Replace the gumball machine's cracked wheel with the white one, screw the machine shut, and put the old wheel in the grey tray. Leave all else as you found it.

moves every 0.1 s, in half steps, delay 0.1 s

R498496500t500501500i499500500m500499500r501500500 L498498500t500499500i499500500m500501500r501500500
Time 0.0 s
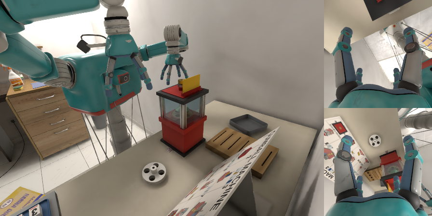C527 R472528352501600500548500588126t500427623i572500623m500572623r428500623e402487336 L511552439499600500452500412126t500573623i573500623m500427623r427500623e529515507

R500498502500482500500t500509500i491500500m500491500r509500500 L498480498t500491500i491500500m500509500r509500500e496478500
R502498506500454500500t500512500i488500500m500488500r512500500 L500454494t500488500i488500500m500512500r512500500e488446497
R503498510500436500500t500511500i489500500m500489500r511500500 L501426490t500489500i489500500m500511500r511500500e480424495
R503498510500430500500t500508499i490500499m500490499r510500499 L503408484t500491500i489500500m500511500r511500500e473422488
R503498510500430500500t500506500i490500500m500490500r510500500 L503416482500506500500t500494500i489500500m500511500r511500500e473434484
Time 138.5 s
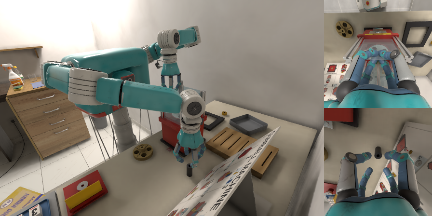C527 R516600346500600500518500402041t500472623i527500623m500527623r473500623e446529348 L506557408501600499510501599005t500510622i509500623m500491623r491500623e539505472

R498544500t500503500i495500499m500495499r505500499 Lt500504499i503500499m500497499r497500499
R498536500i498500500m500498500r502500500 Lt500509500i509500500m500490500r490500500
R498524502t500503499i495500499m500495499r505500499 Lt500515501i515500500m500484500r484500500
R498510502t500501501i500500501m500500501r500500501 Lt500510501m500486501r487500501
Rt500503499i495500499m500495499r505500499 L498488500i508500501m500492501
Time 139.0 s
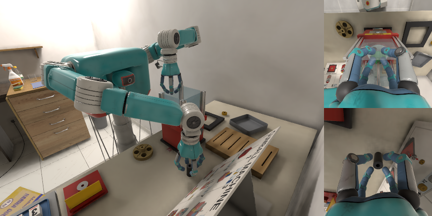C527 R516609346500600500518500402035t500476622i524500622m500523622r477500622e447534349 L506557408501600499510501599027t500521623i519500622m500481622r481500622e539505472

Rt500499501i501500501m500502501r498500501 L498470500i502500501r497500501
Rt500499500 L498446502
L498428502
L498424502
L498434500
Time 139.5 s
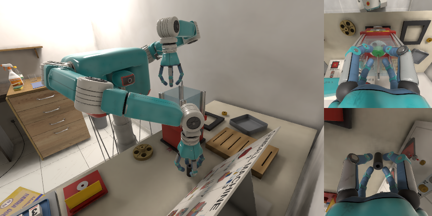C527 R516609346500600500518500402036t500475623i524500623m500525623r476500623e447534349 L506544408501600499510501599035t500524623i524500623m500476623r476500624e537499473

L498454500
L498478502
hold
L498498502
hold
Rt500508500i495500500m500491500r509500500 L511498509500492500500t500509501i509500500m500492500r492500500
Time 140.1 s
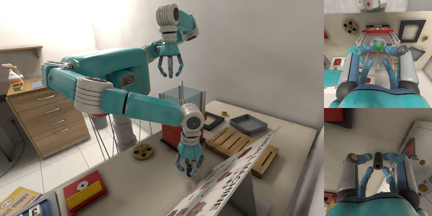C527 R516609346500600500518500402036t500475623i524500623m500525623r475500623e447534349 L506538408501600499511501599035t500524623i523500623m500476623r476500624e536496473

Rt500511500m500489500r510500500 L534498524500474500500t500517501i517500500m500484500r483500500e514492533
Rt500508500i495500500m500494500r506500500 L561498540500454500500t500524500i525500500m500476500r476500500
Rt500505500i494500500m500494500r506500500 L582496553500440500500t500527500i528500500m500472500r472500500
Rt500501500i495500500m500498500 L590498558500434500500t500527499i529500499m500471499r471500499
Rt500503499i496500498m500494498r505500498 L592500560500430500500t500526499i529500498m500471498r471500498
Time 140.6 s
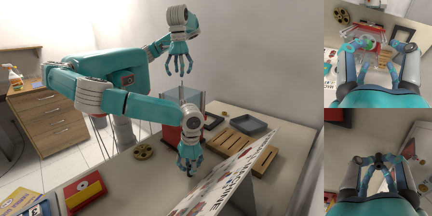C527 R516609346500600500518500402020t500484623i518500624m500517624r484500624e447534349 L520538417501600500474501597087t500551624i549500624m500451624r451500624e542496488

Rt500509495i488500493m500485492r513500492 L588504556500430500500t500524495i529500493m500471493r471500493
Rt500515492i481500489m500478487r520500488 L581514551500430500500t500526489i528500488m500472488r472500488
Rt500511494i485500492m500483490r514500492 L571530546500430500500t500519489r481500489e511508553
Ri487500493m500484491r513500493 L559546538500430500500t500513491
Ri486500493 L546564531500430500500i505500496m500495496r495500496
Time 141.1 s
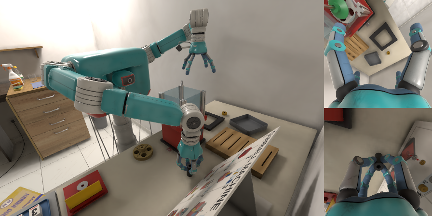C527 R516609346500600500518500402016t500486622i516500622m500515623r487500622e447534349 L542543430500600500420500560126t500588614i587500614m500413614r413500614e547498504

L536580524500432500500t500502498
R500488500 L527592518500430498500
R500470500 L521602515500430498500
R498444502 L517606513498430500500
R498422504 L517606513498430500500e510540503
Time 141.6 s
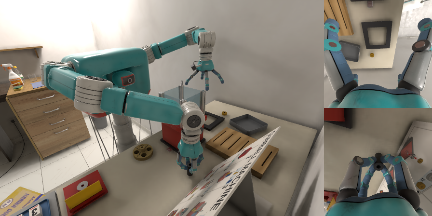C527 R516605346500600500518500402016t500486622i516500622m500515623r487500622e446531348 L551568436500600501400500499126t500591611i590500612m500410612r410500612e550509508

R501402508 L517606513500430500500e508536499
R499386514 L515604511500430500500
R499376518 L513592511498440500500
R499372520 L511570509498454498500
R499374518 L506540506500472498500
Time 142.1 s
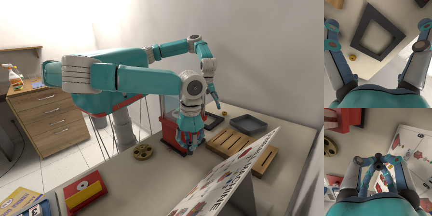C527 R516580349500600500518500402016t500486622i516500622m500515623r487500622e445517347 L555594438499600500416500446126t500591611i590500612m500410612r410500612e552518507

R499374518 L500514502500488500500
R499376520
R498376526
R499384540500496500500
R500396562500486500500
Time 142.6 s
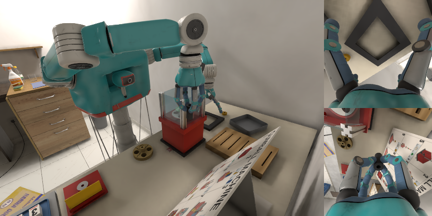C527 R516547354500600500518500402016t500486622i516500622m500515623r487500622e444501352 L556599439500600500424500435126t500591611i590500612m500410612r410500612e552520507

R500422588500472500500
R499452610500460500500e511466539 L500498502
R500476620500452500500e515476539
R500490620500452500500t500511494i486499493m500483491r513499494e519486541
R499496604500460500500
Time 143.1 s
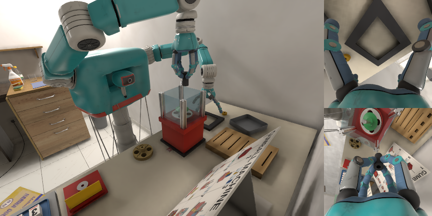C527 R516530381500600500549500413016t500486622i516500622m500515623r487500622e448491365 L556599439500600500424500436126t500591611i590500612m500410612r410500612e552521507

R499498576500470500500
R499496546502482500500
hold
R498498504i487499494r513499493
Ri487499494r513499493
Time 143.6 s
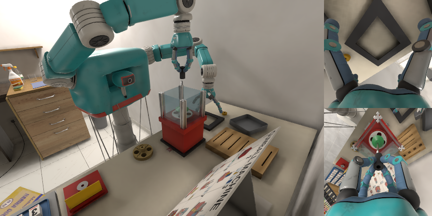C527 R516529396500600500565500424016t500486622i516500622m500515623r487500623e450490370 L556599439500600500423500436126t500591611i590500612m500410612r410500612e552521507

Ri487499494r513499493
Ri487499493r513499493
Ri486499493r513499493
R498498500i487499493r513499493
Ri487499493r513499493
Ri487499493r513499493
Ri487499493r513499493
Ri487499493r512499493
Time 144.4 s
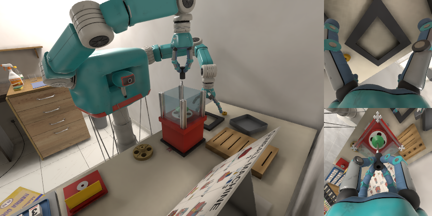C527 R516530395500600500565500424016t500486622i516500622m500515623r487500622e450490370 L556599439500600500423500436126t500591611i590500612m500410612r410500612e552521507

R498498502498500500500i487499493r512499493
R496502504496500502500i487498494r512498494
R494506506494500504500i487498494r512498494
R496506504i487498494r512498494
R498508502i487498494r512498494
R498510502t500512493i487498493r512498493
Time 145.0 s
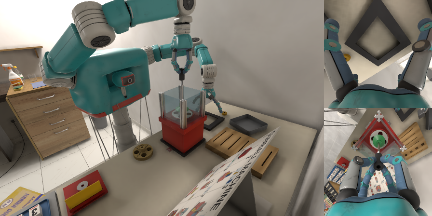C527 R516531396498600497564499424016t500486622i516500622m500515623r487500622e451491371 L556599439500600500423500436126t500591611i590500612m500410612r410500612e552521507

R498508502i487498493r512498493
R498508500i487498494r512498494
R498508500i487498494m500483490r512498494
R498508500i487498494r512498494
R498508502i487498494r512498494
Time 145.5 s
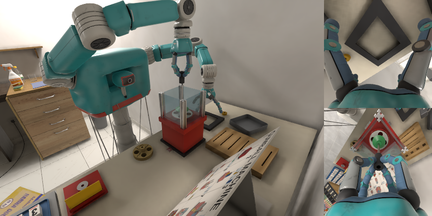C527 R516534396498600498564499424015t500486622i516500622m500515623r487500622e451492370 L556599439500600500423500436126t500591611i590500612m500410612r410500612e552521507

R498510502i487498494r512498494
R498508500i487498494r512498494
R498504500i487498493r512498494
Ri487498493r512498494
Ri487498493r512498494
